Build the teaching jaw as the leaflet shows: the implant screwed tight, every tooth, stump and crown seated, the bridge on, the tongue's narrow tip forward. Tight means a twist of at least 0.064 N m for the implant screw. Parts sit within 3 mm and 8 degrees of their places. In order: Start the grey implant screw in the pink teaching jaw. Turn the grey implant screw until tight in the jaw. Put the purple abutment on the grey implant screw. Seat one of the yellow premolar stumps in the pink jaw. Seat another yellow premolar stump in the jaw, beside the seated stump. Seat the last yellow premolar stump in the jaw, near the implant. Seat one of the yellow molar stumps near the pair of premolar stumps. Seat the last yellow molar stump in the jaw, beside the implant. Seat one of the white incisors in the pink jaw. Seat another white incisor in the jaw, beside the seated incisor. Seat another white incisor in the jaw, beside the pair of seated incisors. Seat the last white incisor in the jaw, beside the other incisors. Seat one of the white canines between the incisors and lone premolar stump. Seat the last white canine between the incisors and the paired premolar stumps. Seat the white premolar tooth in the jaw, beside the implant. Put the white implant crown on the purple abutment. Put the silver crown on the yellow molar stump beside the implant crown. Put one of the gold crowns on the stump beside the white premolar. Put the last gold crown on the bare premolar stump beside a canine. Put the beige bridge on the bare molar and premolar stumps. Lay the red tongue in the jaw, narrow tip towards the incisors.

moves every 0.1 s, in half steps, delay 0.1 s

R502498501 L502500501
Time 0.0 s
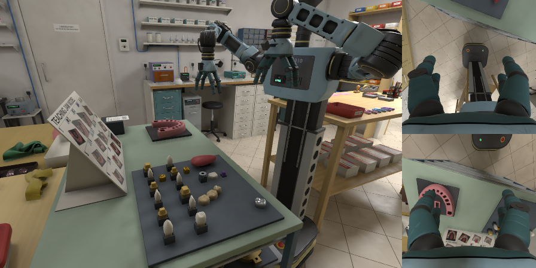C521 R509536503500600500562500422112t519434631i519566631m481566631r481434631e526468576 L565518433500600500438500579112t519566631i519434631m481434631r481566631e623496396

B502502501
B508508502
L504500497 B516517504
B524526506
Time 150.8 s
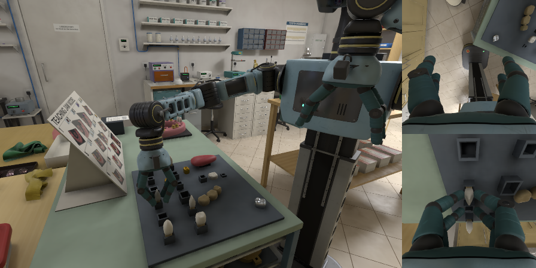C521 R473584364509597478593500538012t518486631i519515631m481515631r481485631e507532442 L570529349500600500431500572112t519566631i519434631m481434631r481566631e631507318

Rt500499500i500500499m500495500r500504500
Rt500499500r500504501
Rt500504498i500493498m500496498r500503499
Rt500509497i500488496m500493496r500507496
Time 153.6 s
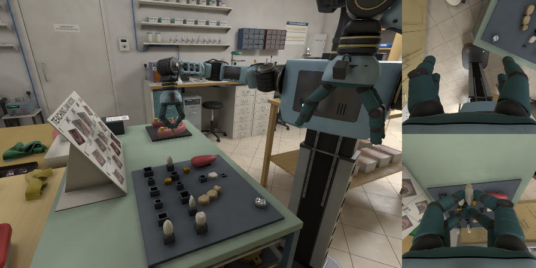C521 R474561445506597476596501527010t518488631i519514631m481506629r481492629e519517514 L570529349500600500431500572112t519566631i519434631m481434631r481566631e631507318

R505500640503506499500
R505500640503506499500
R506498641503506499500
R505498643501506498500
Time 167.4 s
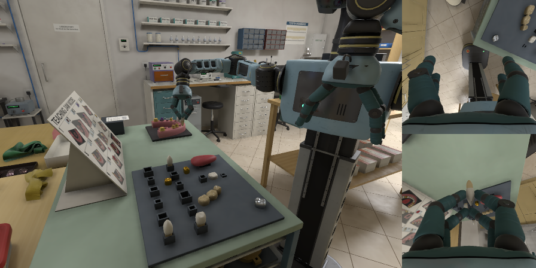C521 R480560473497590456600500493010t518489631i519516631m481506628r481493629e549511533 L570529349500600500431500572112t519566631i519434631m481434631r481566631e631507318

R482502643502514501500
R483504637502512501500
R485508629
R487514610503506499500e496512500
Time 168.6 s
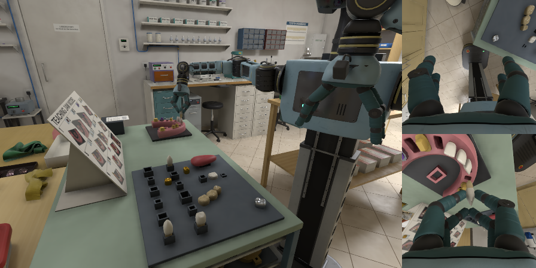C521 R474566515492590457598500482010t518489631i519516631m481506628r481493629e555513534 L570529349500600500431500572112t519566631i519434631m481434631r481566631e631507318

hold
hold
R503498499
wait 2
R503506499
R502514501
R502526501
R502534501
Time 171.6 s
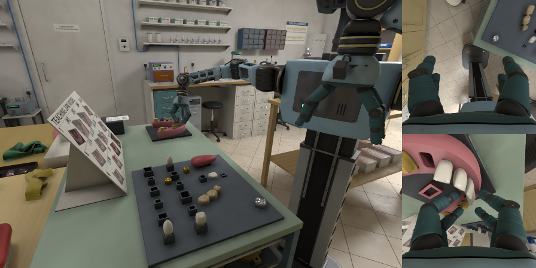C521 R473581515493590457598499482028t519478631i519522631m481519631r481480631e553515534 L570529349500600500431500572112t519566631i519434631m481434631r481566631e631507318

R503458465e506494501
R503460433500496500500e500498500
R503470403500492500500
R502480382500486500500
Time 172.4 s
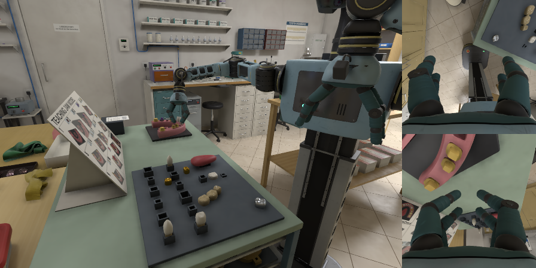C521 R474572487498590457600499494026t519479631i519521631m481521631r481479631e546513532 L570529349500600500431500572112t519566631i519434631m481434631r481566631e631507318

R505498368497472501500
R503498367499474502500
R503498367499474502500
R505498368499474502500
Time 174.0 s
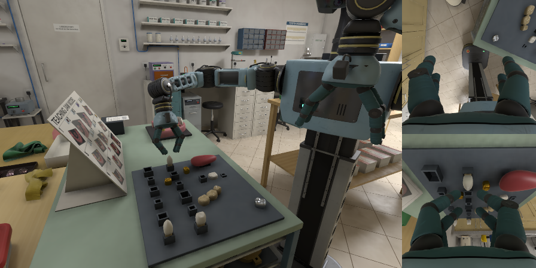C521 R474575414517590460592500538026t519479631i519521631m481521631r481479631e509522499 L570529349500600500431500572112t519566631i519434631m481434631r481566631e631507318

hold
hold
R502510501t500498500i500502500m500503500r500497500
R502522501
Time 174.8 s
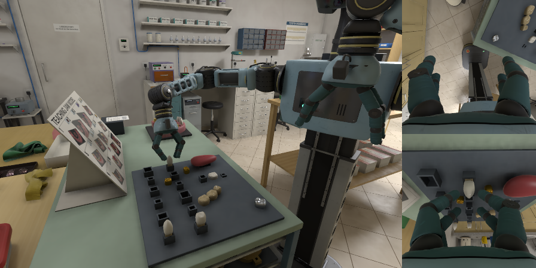C521 R474581414517590460592500538030t519477631i519523631m481524631r481476631e509523499 L570529349500600500431500572112t519566631i519434631m481434631r481566631e631507318

R503514499
hold
hold
hold
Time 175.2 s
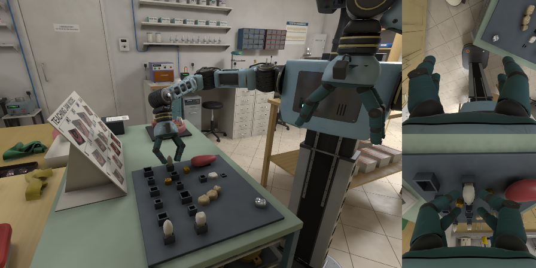C521 R474583414517590459593500538030t519477631i519523631m481524631r481476631e509524499 L570529349500600500431500572112t519566631i519434631m481434631r481566631e631507318

Rt500506500i500494500m500494500r500506500
Rt500512500i500487500m500488500r500512500
Rt500511500m500488500r500512500
Rt500503499i500495499m500495499r500505499
Rt500504497i500491496m500495497r500506497
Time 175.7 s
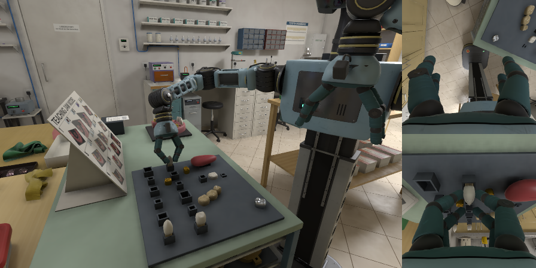C521 R474583414517590459593500538016t519485632i519517632m481513631r481487631e509524499 L570529349500600500431500572112t519566631i519434631m481434631r481566631e631507318

Rt500505497i500490495m500495497r500505497
Rt500508497i500488495m500493497r500507497
Rt500508498i500489496
hold
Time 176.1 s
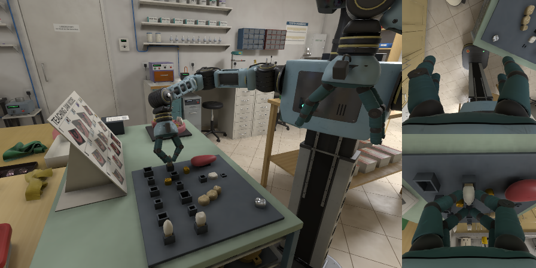C521 R474583414517590459593500538014t519485631i519515631m481507628r481493628e509524499 L570529349500600500431500572112t519566631i519434631m481434631r481566631e631507318

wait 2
R502490501
R502480501
R504466500
R504454500
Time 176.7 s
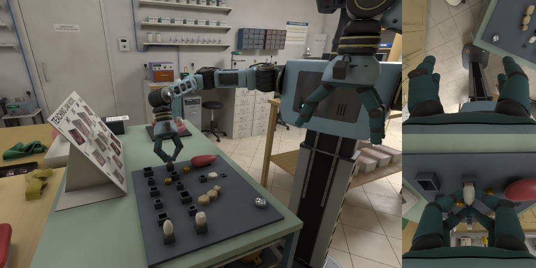C521 R474581414517590459593500538014t519485631i519516631m481507628r481493628e509523499 L570529349500600500431500572112t519566631i519434631m481434631r481566631e631507318

R503442502
R502434508
R501426523500506500500
R499426543500512500500
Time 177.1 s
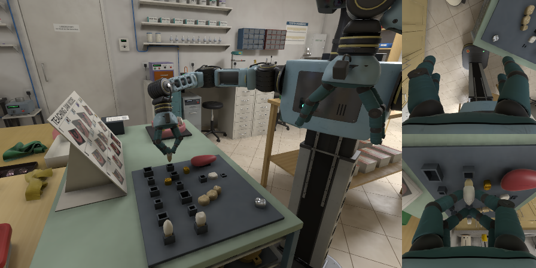C521 R474572414517590459593500538014t519485631i519516631m481507628r481493628e510521501 L570529349500600500431500572112t519566631i519434631m481434631r481566631e631507318

R495432571500528500500
R493444595501544498500
R488460617501566498500
R485476634501582498500
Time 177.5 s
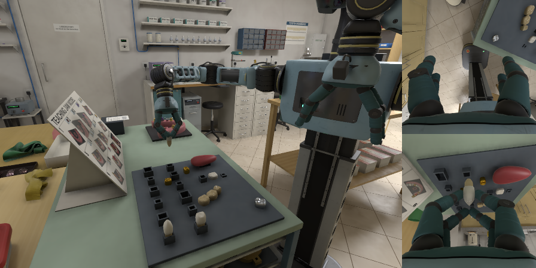C521 R473561426509590457598500520014t519485631i519516631m481507628r481493628e518518512 L570529349500600500431500572112t519566631i519434631m481434631r481566631e631507318

R483488646501594498500e600486592
R484494652501600498500e606488582
R485498654501602498500e604490567
R485500654503602499500e601492556
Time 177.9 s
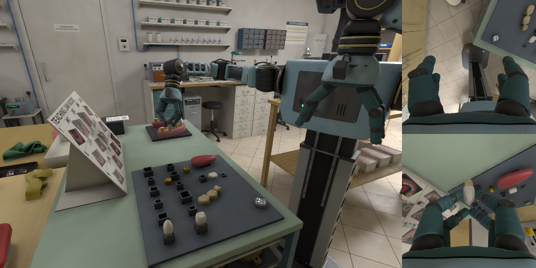C521 R469559448489590457596500474014t519485631i519516631m481507628r481493628e531516524 L570529349500600500431500572112t519566631i519434631m481434631r481566631e631507318

R485498654502600501500
R485498654502600501500
R487500655502600501500
R487498655501600498500
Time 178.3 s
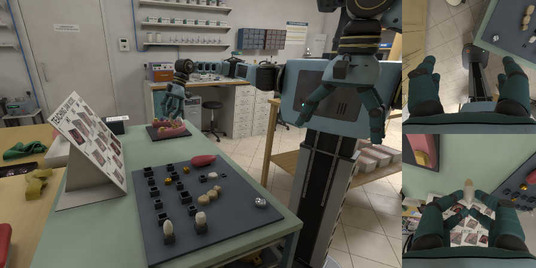C521 R465559478465590473559499420014t519485631i519516631m481507628r481493628e551514534 L570529349500600500431500572112t519566631i519434631m481434631r481566631e631507318

R487498655501600498500e545484509
R490498654503598499500e534484505
R492500651503590499500e521490503
R494500647503580499500
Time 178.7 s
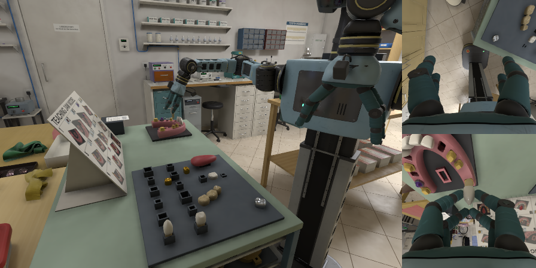C521 R463559501457590493513499401014t519485631i519516631m481507628r481493628e557512535 L570529349500600500431500572112t519566631i519434631m481434631r481566631e631507318

R492502638502560501500
R494506622502540501500
R495514596502522501500
R497522571
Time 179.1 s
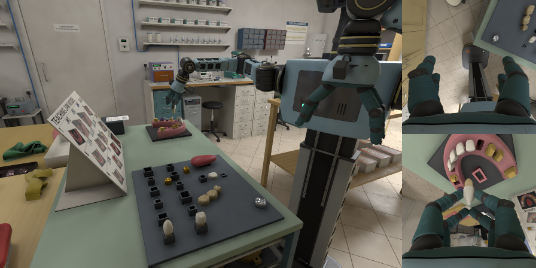C521 R461560527458590511472499404014t519485631i519516631m481507628r481493628e560510535 L570529349500600500431500572112t519566631i519434631m481434631r481566631e631507318

R500528541
R501528519
R503520504
R503510499
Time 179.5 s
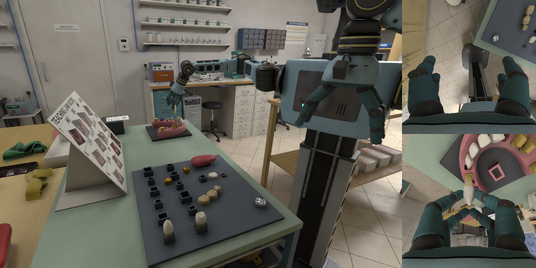C521 R461565534458590513470499405014t519485631i519516631m481507628r481493628e560511535 L570529349500600500431500572112t519566631i519434631m481434631r481566631e631507318

hold
hold
hold
R504506500
R505514498e502510501
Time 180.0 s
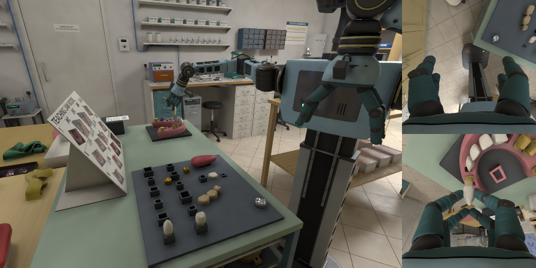C521 R461566534458590513470500405014t519485631i519516631m481507628r481493628e560511535 L570529349500600500431500572112t519566631i519434631m481434631r481566631e631507318

R505526498
R503534499
R502542501
R502544501
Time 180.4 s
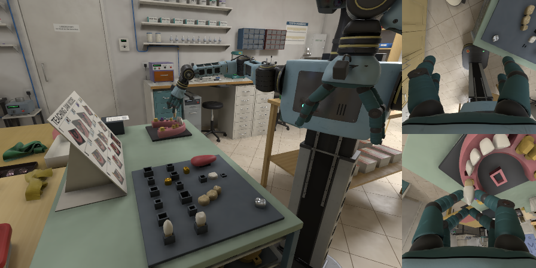C521 R461570534458590513470500405014t519485631i519516631m481507628r481493628e560512535 L570529349500600500431500572112t519566631i519434631m481434631r481566631e631507318

R503544499
R503538499
R503530499
R503522499
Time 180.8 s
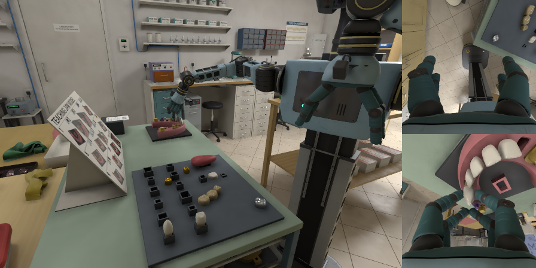C521 R461577534458590513470500405014t519485631i519516631m481507628r481493628e559513535 L570529349500600500431500572112t519566631i519434631m481434631r481566631e631507318

R504514500
hold
hold
hold
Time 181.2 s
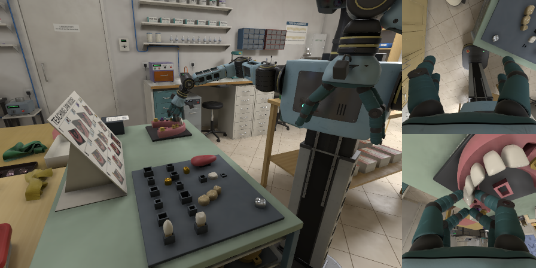C521 R461580534458590513470500405014t519485631i519516631m481507628r481493628e558513535 L570529349500600500431500572112t519566631i519434631m481434631r481566631e631507318

Rt500505498i500491497m500499500r500501500
R502498501t500502499i500497499
Rt500499500i500501500m500501500r500499500
Rt500497500i500503500m500503500r500497500
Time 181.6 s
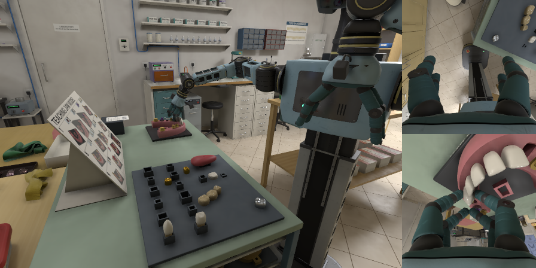C521 R461580534458590513470500405016t519484631i519516631m481507628r481493628e558513535 L570529349500600500431500572112t519566631i519434631m481434631r481566631e631507318

Rt500495500i500505500m500505500r500495500
Rt500491500i500508500m500511502r500488502
Rt500494500i500505500m500512502r500488502
Rt500497500m500510502r500490502
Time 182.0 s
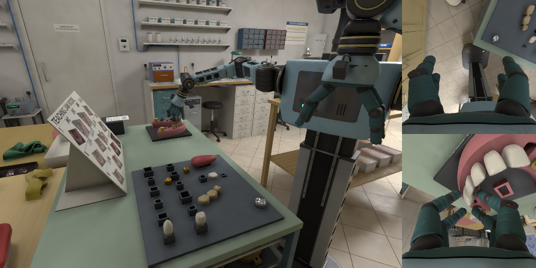C521 R461580534458590513470500405031t519476631i519523631m481517629r481483630e558513535 L570529349500600500431500572112t519566631i519434631m481434631r481566631e631507318

R503496499r500494501
R503482499m500504501
R504466497
R504444484e504494500
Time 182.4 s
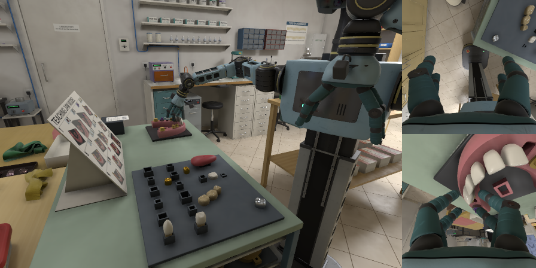C521 R461579534458590513470500405031t519476631i519524631m481522631r481478631e558513535 L570529349500600500431500572112t519566631i519434631m481434631r481566631e631507318

R506432464500498500500e504494500
R509432427502494501500e503490499
R512444392502488501500r500499500e492492498
R515464362502478501500
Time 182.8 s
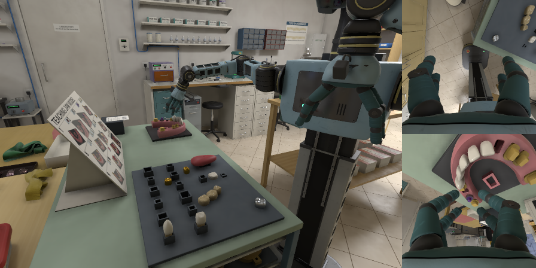C521 R462569527458590513471500404031t519476631i519524631m481523631r481477631e560512535 L570529349500600500431500572112t519566631i519434631m481434631r481566631e631507318

R516480344499466502500
R519492339498454503500
R520496337498444503500
R520498337499438506500e463514493
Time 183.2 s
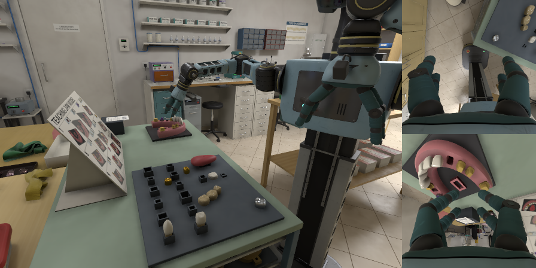C521 R464565498454589503495500400031t519476631i519524631m481523631r481477631e556510534 L570529349500600500431500572112t519566631i519434631m481434631r481566631e631507318

R520498337499434506500
R521498335497432505500
R521498335497432505500
R521498335495432504500
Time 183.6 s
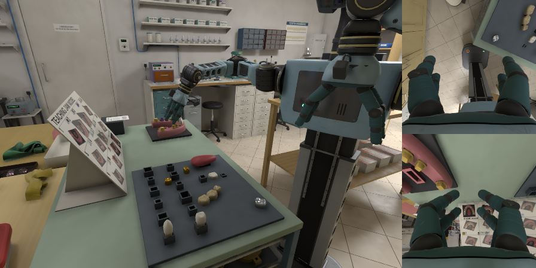C521 R467565474454588487527501404031t519476631i519524631m481523631r481477631e550512533 L570529349500600500431500572112t519566631i519434631m481434631r481566631e631507318

R522498336495432504500
R522498336495432504500
R522498336495432504500
R522498336494432503500
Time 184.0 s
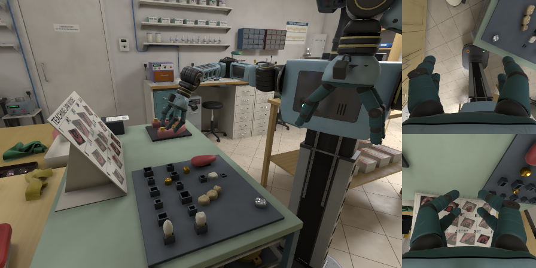C521 R470565443462586467566501424031t519476631i519524631m481523631r481477631e533515525 L570529349500600500431500572112t519566631i519434631m481434631r481566631e631507318

R522498336493432505500
R524498337491432504500
R525498335494432503500
R525498335492432502500
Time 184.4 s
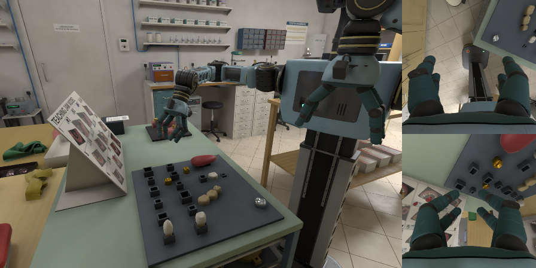C521 R474565415476584452589500455031t519476631i519524631m481523631r481477631e517519512 L570529349500600500431500572112t519566631i519434631m481434631r481566631e631507318

R525498335492432502500e423524379
R525498335492432502500e433520369
R525498335492432502500
R523498335492432502500
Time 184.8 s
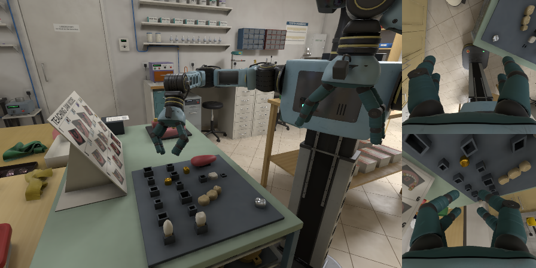C521 R478565387497583444600499493031t519476631i519524631m481523631r481477631e505523490 L570529349500600500431500572112t519566631i519434631m481434631r481566631e631507318

R523498335492434502500
R522500336493442501500
R524504342493452501500
R523510352495468502500
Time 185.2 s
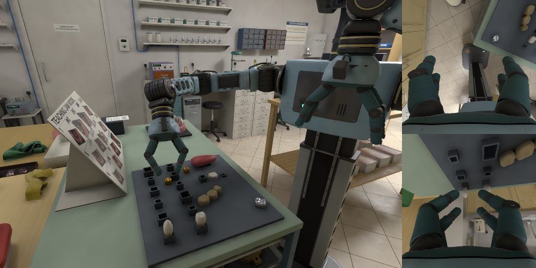C521 R481565360518581444596498529031t519476631i519524631m481523631r481477631e502526461 L570529349500600500431500572112t519566631i519434631m481434631r481566631e631507318

R520520369496480503500
R516532397498490503500
R512540424
R507542454
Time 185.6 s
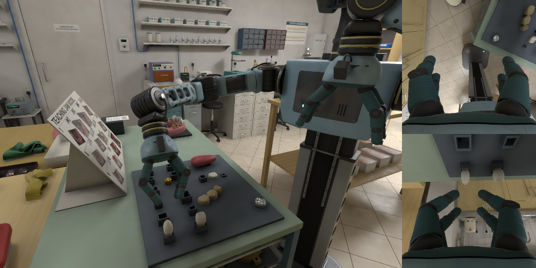C521 R484568342524580445592499538031t519476631i519524631m481523631r481477631e506526442 L570529349500600500431500572112t519566631i519434631m481434631r481566631e631507318

R505536475
R503524490
R502512497
hold
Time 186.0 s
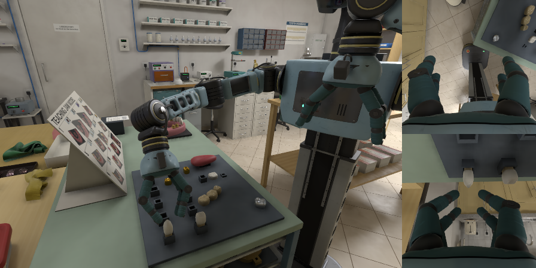C521 R484574337523580445593500538031t519476631i519524631m481523631r481477631e511528434 L570529349500600500431500572112t519566631i519434631m481434631r481566631e631507318

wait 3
R503498504
R503504504
R503514504
R503526504
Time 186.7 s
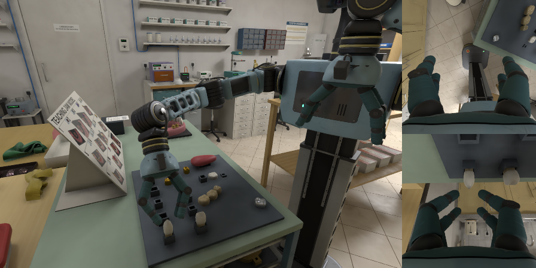C521 R484575337522580444593500538031t519476631i519524631m481523631r481477631e511529434 L570529349500600500431500572112t519566631i519434631m481434631r481566631e631507318

R503534504
R503534504
R503528502
R503518502
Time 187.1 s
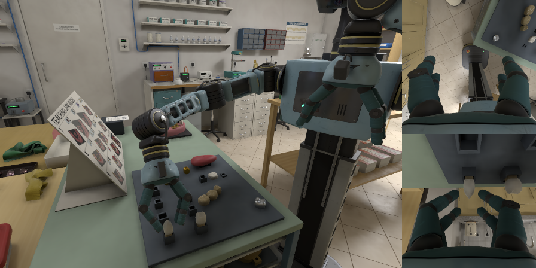C521 R484580337523580444593500538031t519476631i519524631m481523631r481477631e511531434 L570529349500600500431500572112t519566631i519434631m481434631r481566631e631507318

R503510502
hold
R503500504
hold
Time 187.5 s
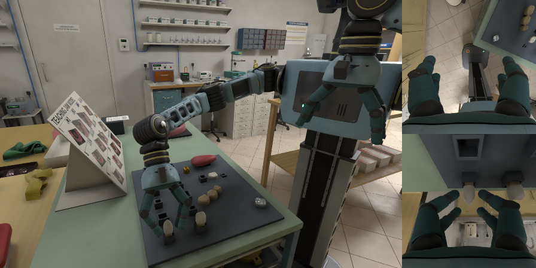C521 R484582337523580444593500538031t519476631i519524631m481523631r481477631e512532433 L570529349500600500431500572112t519566631i519434631m481434631r481566631e631507318

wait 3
R503498504
R504498505
hold
hold
